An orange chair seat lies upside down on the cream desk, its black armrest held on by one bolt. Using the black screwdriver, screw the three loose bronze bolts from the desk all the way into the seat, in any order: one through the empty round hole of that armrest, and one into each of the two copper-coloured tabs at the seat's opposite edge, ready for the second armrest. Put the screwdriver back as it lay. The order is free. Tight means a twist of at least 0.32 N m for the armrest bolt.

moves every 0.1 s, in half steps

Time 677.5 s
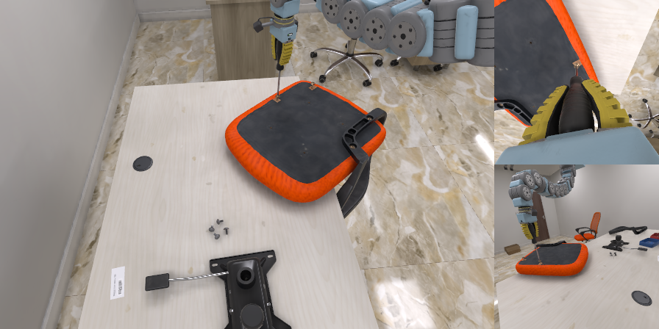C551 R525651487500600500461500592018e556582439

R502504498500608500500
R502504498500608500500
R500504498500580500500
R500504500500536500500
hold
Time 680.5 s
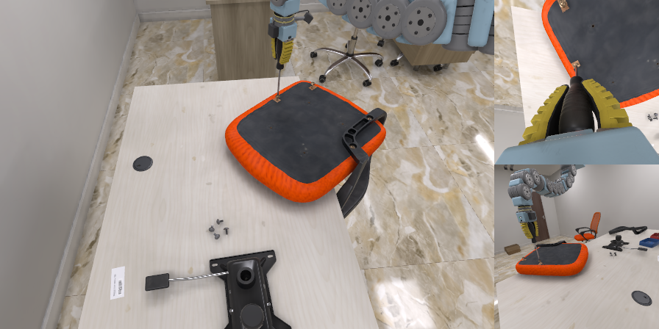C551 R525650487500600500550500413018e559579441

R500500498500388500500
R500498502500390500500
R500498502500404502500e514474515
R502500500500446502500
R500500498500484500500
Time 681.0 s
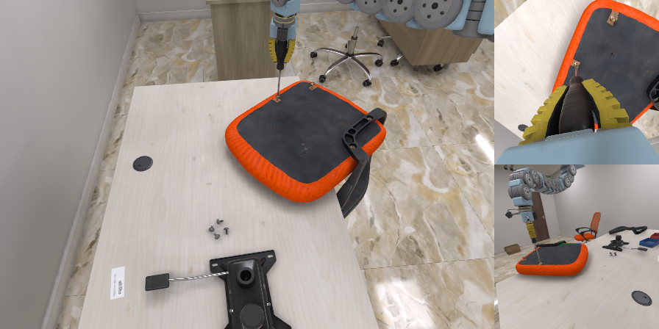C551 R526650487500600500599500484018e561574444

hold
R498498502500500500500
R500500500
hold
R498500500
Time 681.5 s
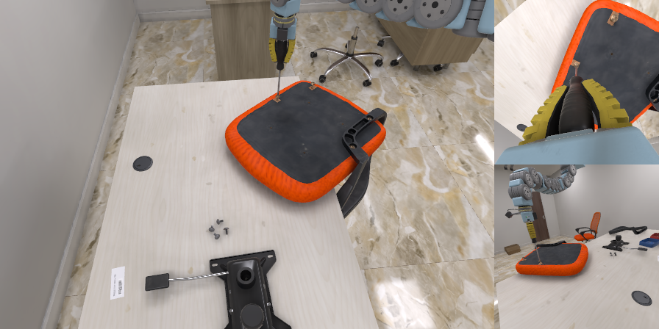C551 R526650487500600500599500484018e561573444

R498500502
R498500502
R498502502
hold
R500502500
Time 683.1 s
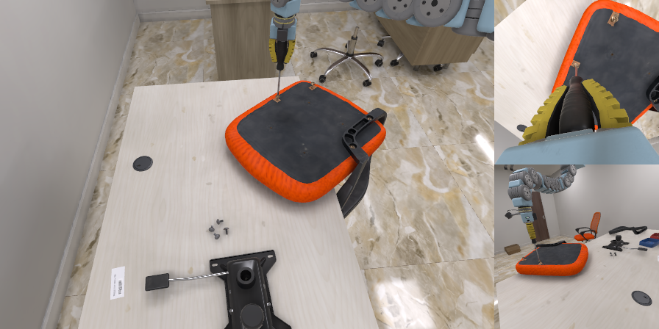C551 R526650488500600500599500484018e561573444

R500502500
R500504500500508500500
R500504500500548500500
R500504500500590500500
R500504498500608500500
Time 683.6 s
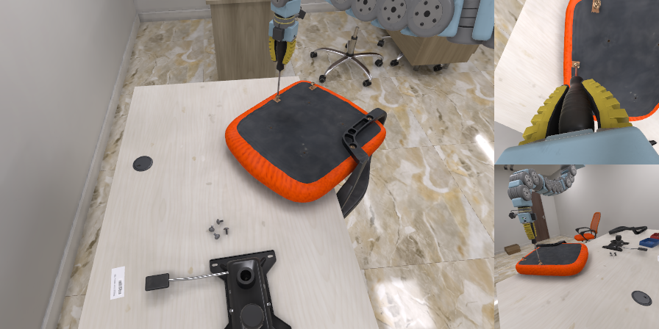C551 R526651488499600500581500442018e560576443

R500504498500610498500
R500504498502610498500
R500504498500610498500
R502504498500610500500
R502504498500608500500
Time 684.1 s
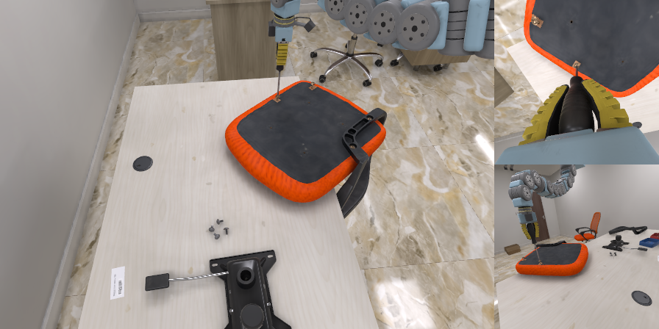C551 R526651487499600500489500401018e558581440

R500504498500608500500
R500504500498610500500
R502504498500608500500
R502504498500608500500
R502504500500610500500
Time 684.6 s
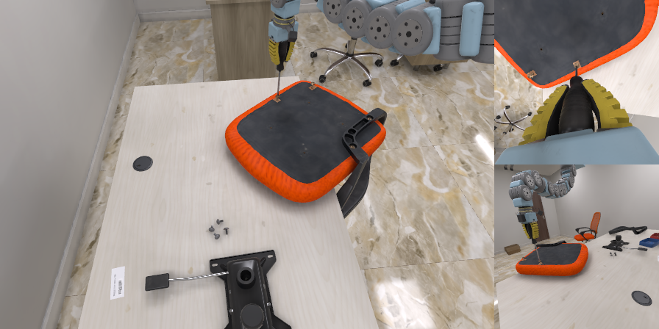C551 R525651487500600500409500459018e557582439

R500504500498608500500
R502504498500608500500
R502504498500608500500
R500504498500608500500
R500504498500608500500
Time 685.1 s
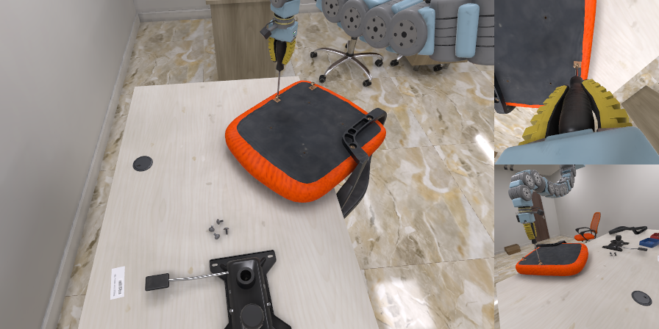C551 R525651487500600500419500559018e556581439

R502504498500608500500
R502504498500610500500
R500504500500610500500
R502504498500608500500
R502502498500600500500
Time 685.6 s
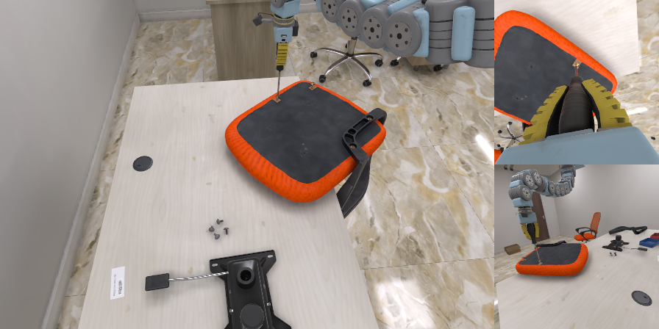C551 R525651487500600500500500600018e555581439

R502504498500562500500
R500502498500522500500
hold
hold
R502498500500486500500
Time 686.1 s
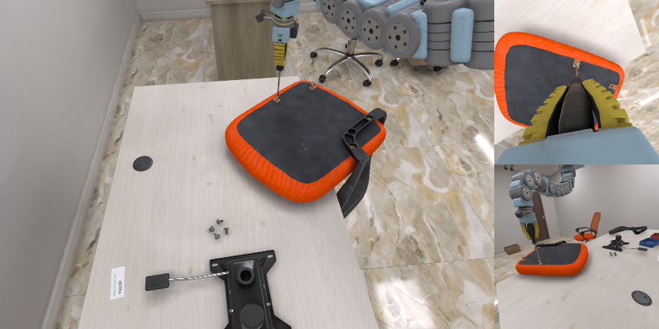C551 R525651487500600501526499597018e555581438

R502494500500476500500
R500492500498482500500
R500492500498486498500
R500494500500454498500
R500498500500414500500
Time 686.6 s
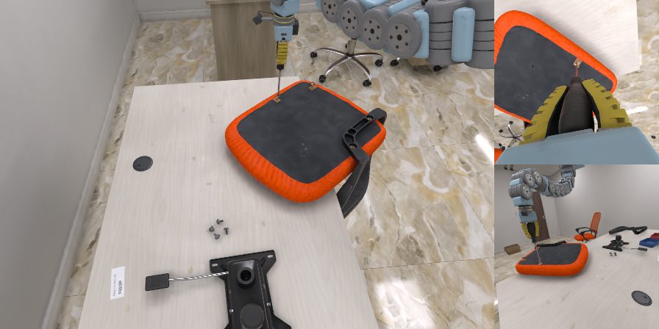C551 R526650487500600500491500600018e555580439

R500500502500398500500
R498500502500396502500
R498498500500396502500
R502498502500396500500
R500500500500394500500
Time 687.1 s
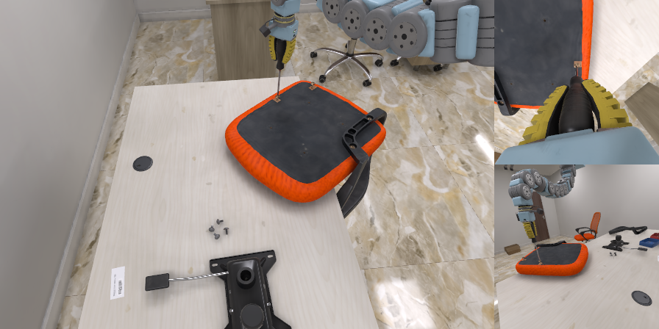C551 R526649487500600500411500545018e556581439

R500500502500394500500
R500500500500394500500
R500500500500396500500
R500500500500396500500
R498500500500394500500
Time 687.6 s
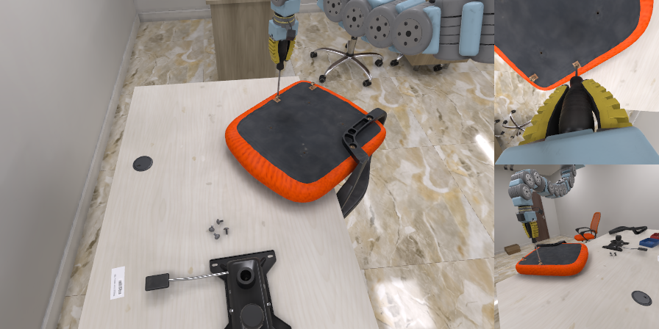C551 R525650487500600500415500448018e557581440

R500498502500394500500
R500498500500394500500
R498498500502396500500
R500500500502394500500
R500500500500394500500
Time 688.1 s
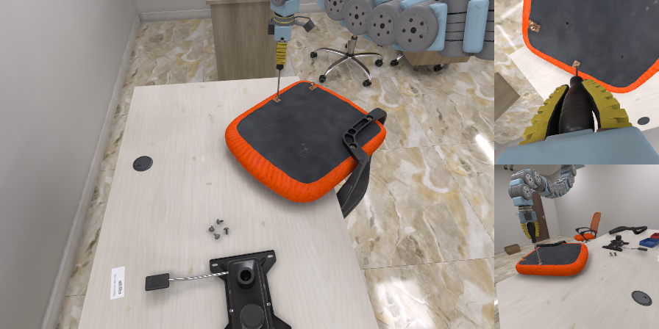C551 R525650487500600500500500400018e557581440

R500500502500392500500
R500498500500390500500
R502500500500390500500
R500502500500390500500
R500500500500390500500
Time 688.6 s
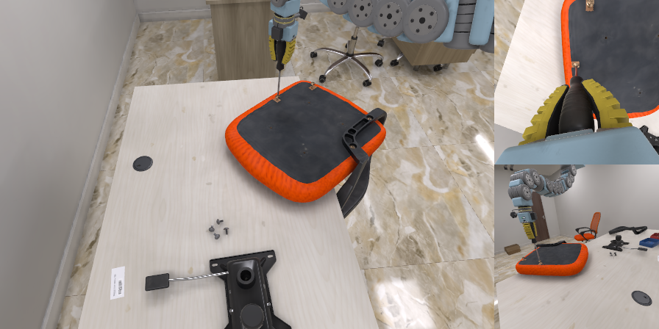C551 R526650487500600500582500442018e559578441

R500498500500402500500
R500498500500446500500e502494504
hold
hold
R500500502500500500500
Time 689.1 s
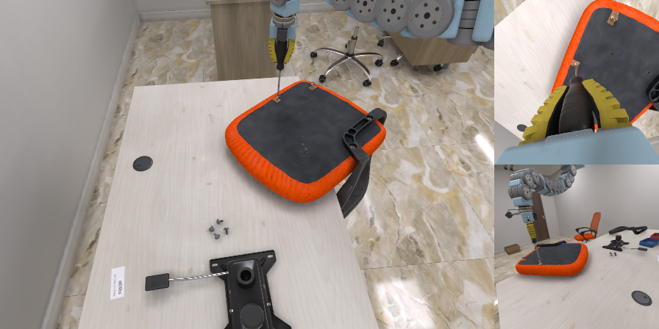C551 R525650487500600500599500484018e560577442

hold
hold
R500500502
R500500504
R500502502
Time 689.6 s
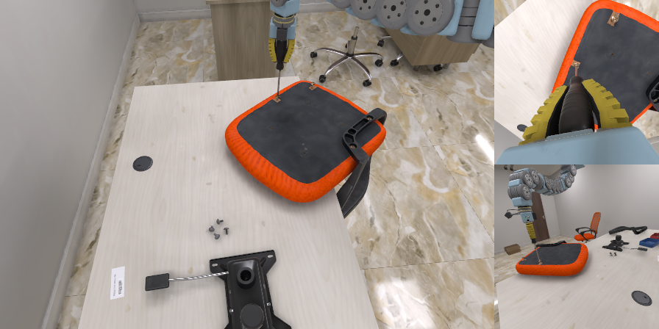C551 R525650488500600500599500484018e560576443

R500502500
hold
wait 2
R502500498
hold
R502500498
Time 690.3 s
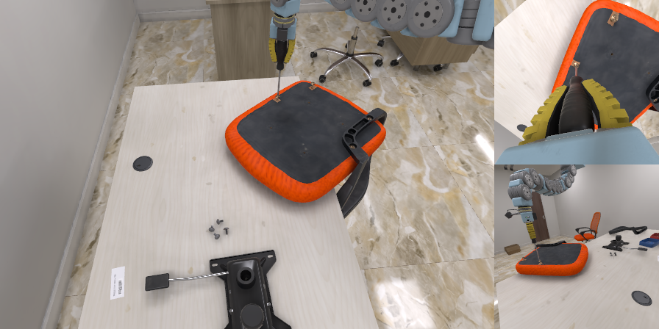C551 R526650487500600500599500484018e560577443

R500502498
hold
R500502500
hold
hold
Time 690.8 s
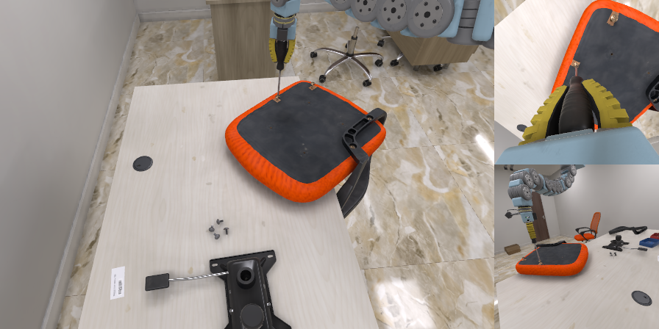C551 R526650487500600500599500484018e560577443

R498502500
R498500500
R498500502
R498500502
R498502502
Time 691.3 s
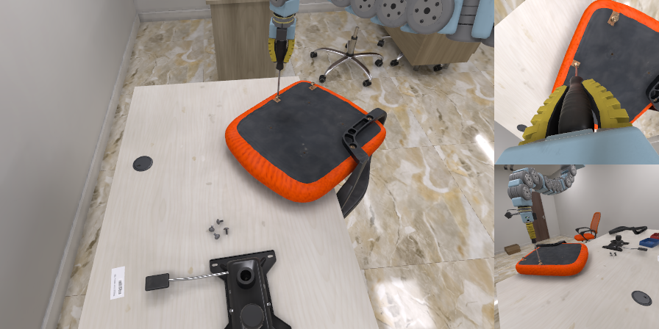C551 R525650488500600500599500484018e559575443

hold
hold
hold
R500502500
R500506500500508502500
R500504500500548502500
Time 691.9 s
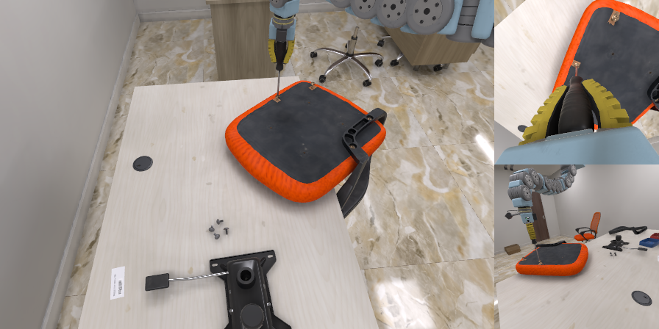C551 R525651488500600500598500482018e560576443

R502504498500590500500
R500504496500608500500
R498504498500610500500
R500504498500610498500
R502504496500610498500
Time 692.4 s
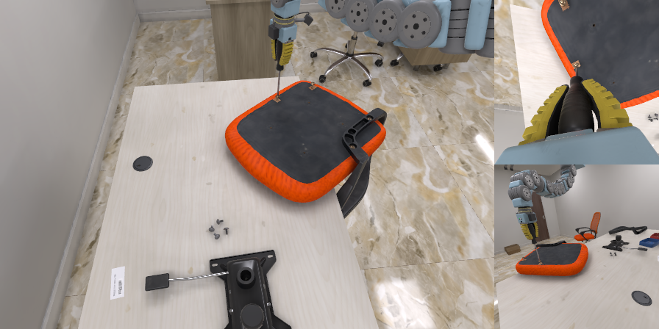C551 R525651488500600500541500409018e558581441

R502504498500610500500
R500504500500608500500
R500504498498608500500
R500504498500610500500
R502504498500610500500
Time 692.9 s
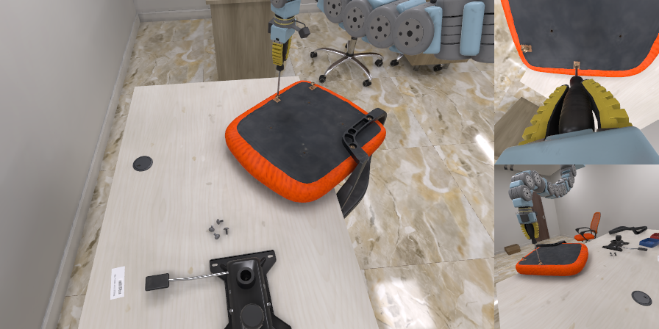C551 R526651487499600501442500419018e557582440

R500504498498610500500
R500504498498610500500
R500504498498610500500
R500504496500608500500
R500504498500608500500
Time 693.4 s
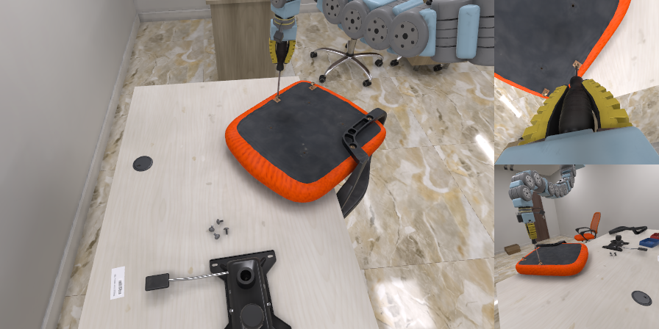C551 R526651487500600501401500510018e557582439

R500504498498610500500
R500504498498610500500
R502502496500608500500
R500504496500608500500
R500504500500608500500
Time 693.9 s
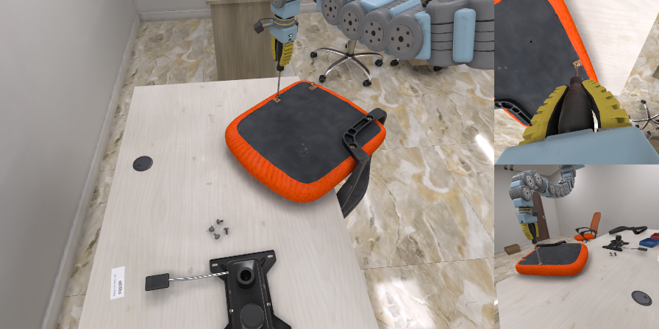C551 R526651487500600501459499591018e556582439

R500502498498608500500
R502502496500600500500
R500504498500562500500
R500504500500522500500
hold
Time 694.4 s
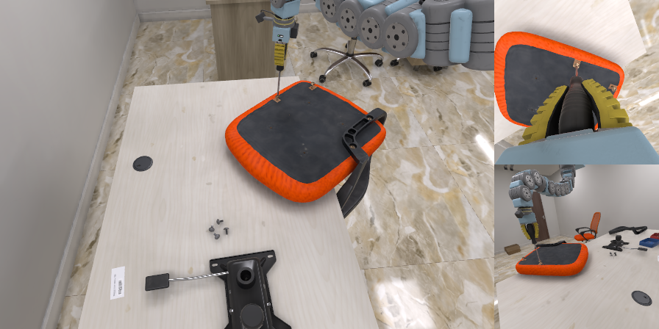C551 R526651487500600500528500596018e555580438

hold
R500498498500486500500
R500494498500474500500
R500492500500482500500
R500492502498486500500
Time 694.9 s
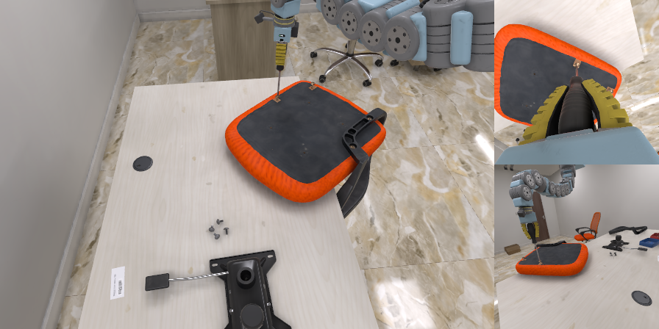C551 R525650487500600501516499599018e555581438

R500496502498450500500
R500498502500410500500
R500500498500396500500
R500498500500394500500
R498498502500394500500
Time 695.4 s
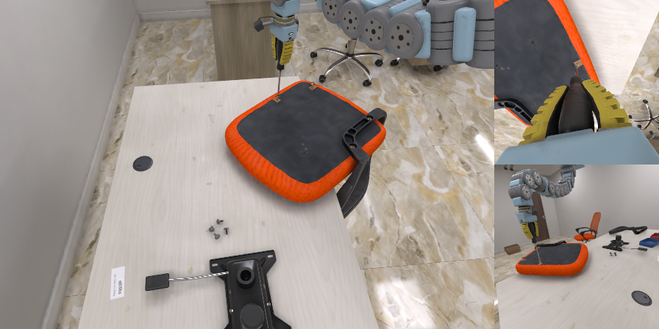C551 R526650487500600500442500582018e556581439

R498500502500396500500
R500500500500396500500
R500498500500394500500
R500498502500394502500
R498500502500394500500
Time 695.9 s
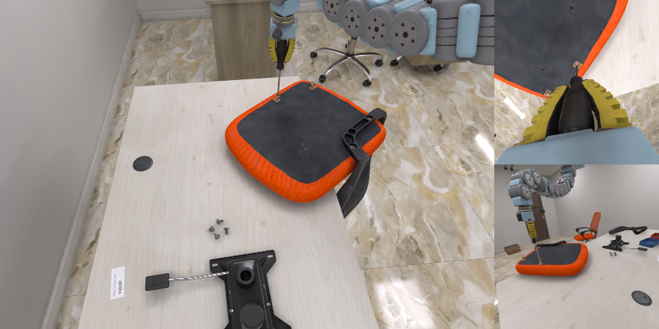C551 R525650487500600500400500494018e557581440

R500500500500396500500
R498498500500396500500
R500500500500394500500
R500498500500394500500
R500498500500394500500
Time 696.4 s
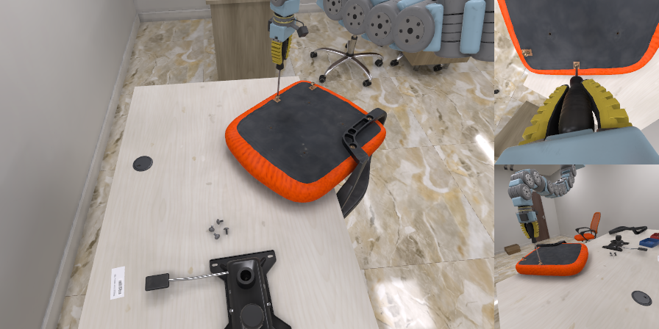C551 R525650487500600500453500412018e557581440

R500500502500394500500
R498500500500396500500
R500500500500396500500
R502500500500394500500
R502500500500392500500e504502498
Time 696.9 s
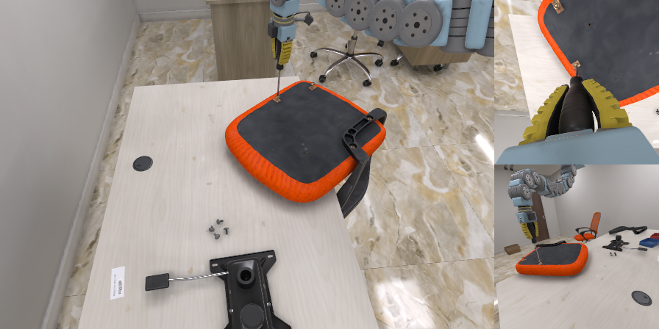C551 R525650488500600500551500414018e558579441

R500500498500390500500
R500500500500388500500
R500500502500404500500
R498498500500446502500
hold
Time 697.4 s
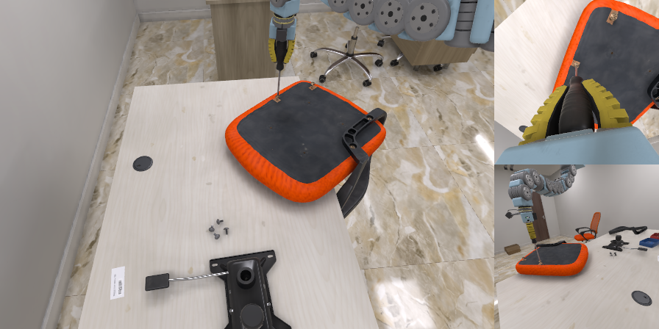C551 R525650487500600500598500482018e559578442

hold
R500498502500500500500
hold
hold
R498500502
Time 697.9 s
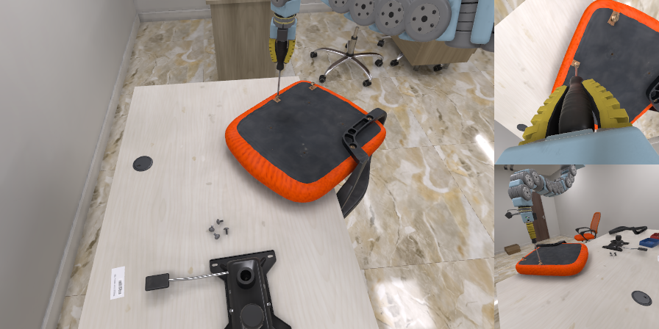C551 R526650487500600500599500484018e559578442

hold
R500502502
hold
hold
hold
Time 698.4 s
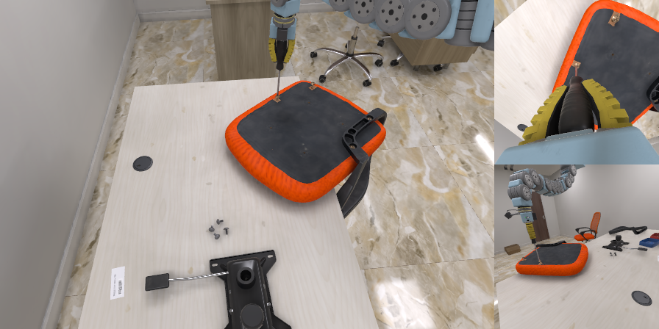C551 R525650488499600500599500484018e559577442

R502500498
R502500496
hold
R500500500
R500500500
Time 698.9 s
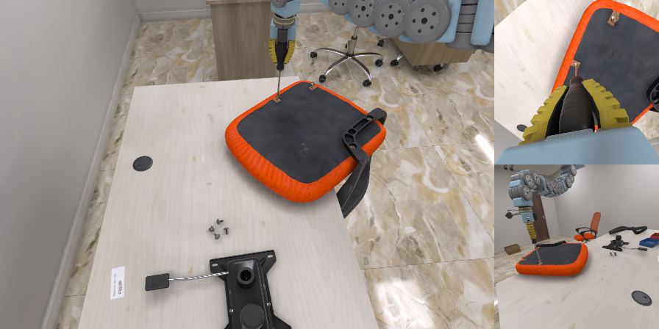C551 R526651487500600500599500484018e560579441

R500500500
hold
hold
R500502500
R500506500500508498500
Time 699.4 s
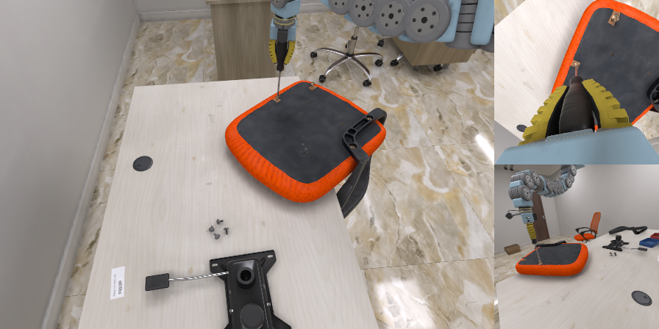C551 R526651487500600500599500483018e560579442

R500504500498546498500
R502504498498586500500
R502504496500604500500
R500504498500610498500
R500504498500610498500
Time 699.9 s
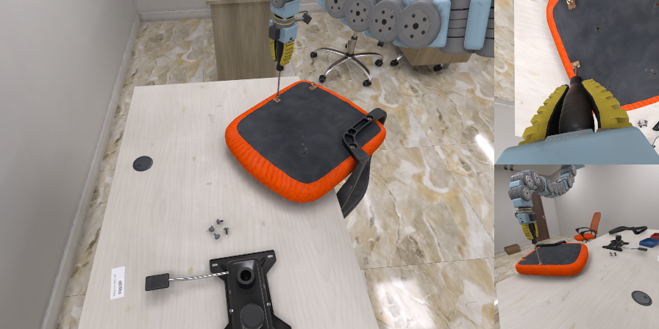C551 R525651487500600500560500420018e558580441

R502504498500608500500
R502504498500608500500
R502504500498610498500
R502504498500610498500
R502504498500608500500
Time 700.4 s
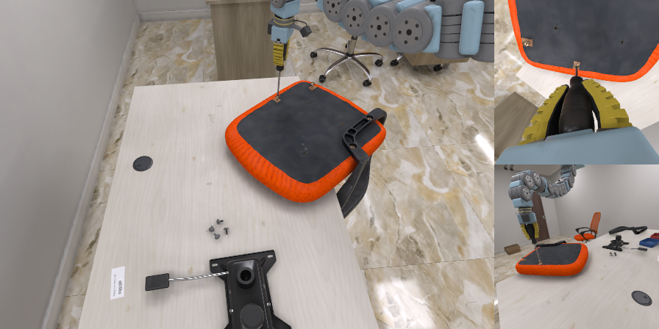C551 R526651487500600500452500413018e557582440

R502504498500608500500
R500504498498608498500
R502504498498594500500
R502504498500566500500
R502504498500544498500
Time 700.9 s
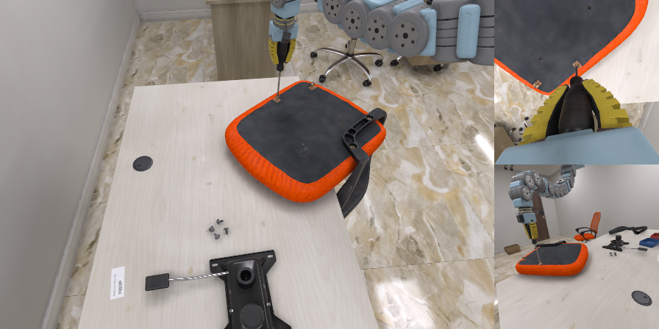C551 R526651487500600500403500476018e557582439

R500504498500536498500
R502504498500536500500
R502504498500536500500
R502504498498542500500
R500504498498570500500
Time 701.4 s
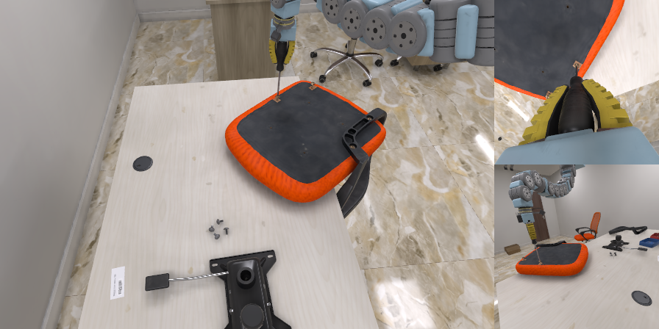C551 R526651487500600500401500517018e556582439

R500504498500596500500
R502504498500606500500
R502504498500608500500
R502504498498608500500
R502504498498608498500
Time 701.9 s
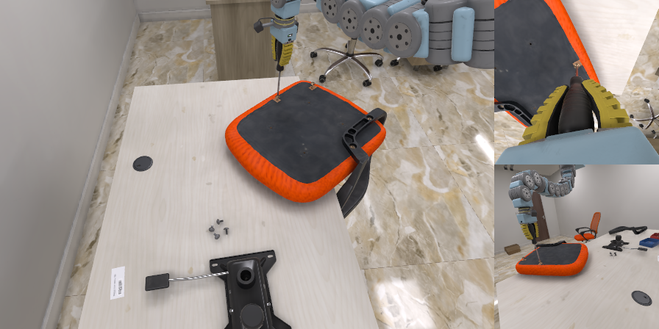C551 R526651487499600500463500593018e556581439

R502504498500584498500
R502502498500554498500
R502502498500540500500
R502502500500538500500
R500504498498536498500
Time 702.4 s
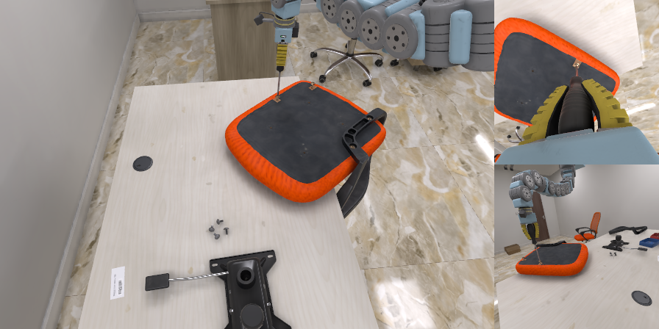C551 R526651487499600500512500599018e555580438

R500504498498536498500
R502502498500526500500
R502502500502512500500
hold
hold
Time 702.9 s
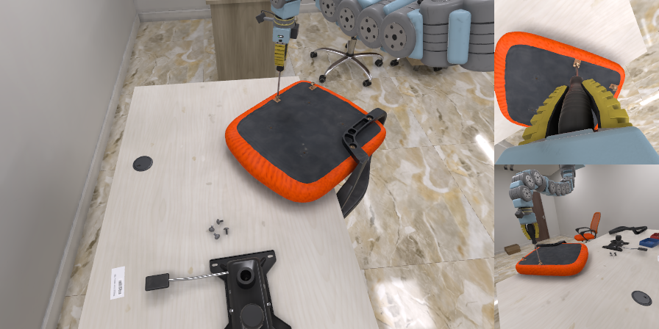C551 R526651487500600500528500596018e554580438

R500502500500496500500
R500498500500486500500
R500494500500476500500
R500492500498482500500
R500492502498486500500
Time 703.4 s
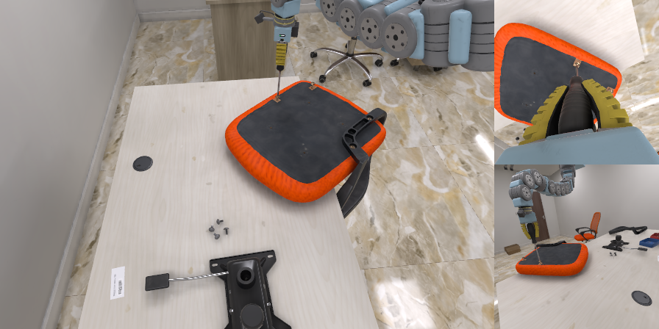C551 R526650487500600500515500599018e555580438

R498496500500452500500
R500498500500410500500
R500500500500394500500
R500500502500394500500
R498498500500396500500
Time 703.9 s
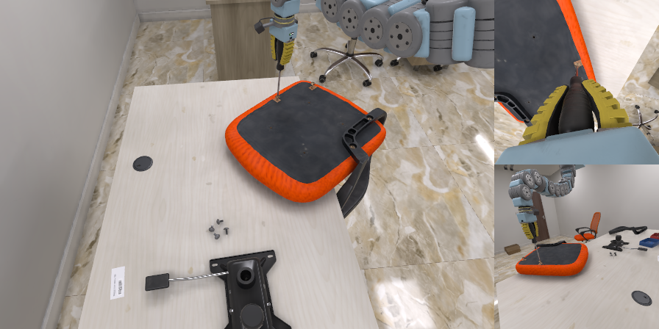C551 R526650487500600500442500581018e555581439

R500498502500396500500
R500500500500394500500
R500498502500396502500
R498500500500396502500
R500500502500394500500
